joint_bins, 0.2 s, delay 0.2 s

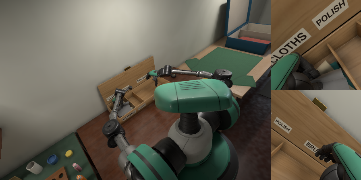R joints 67 73 -58 113 48 -55 46, 582 -305 984, 27 0 -96, 96 0 27, 85, tips 15 -4 124, 21 96 125, 4 96 125, -12 97 122, -28 98 106. L joints 84 1 -82 45 53 -66 49, 668 -23 855, -13 0 -99, -99 0 13, 0, tips 15 -38 125, 21 -54 127, 4 -53 126, -12 -48 121, -29 -79 112. Torso joints 236. Base. Camera -99 291 1692, 65 -40 -65, -63 -76 -15

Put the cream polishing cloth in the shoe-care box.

128 128 128 128 128 128 128 225 128 128 128 128 128 128 128 128 128 128 128 128 128 128 128 127 133 125 139 118 132 139 28 128 131 128 128 127 128 128 125 128 128 125 128 128 128 127 128 128 128 128
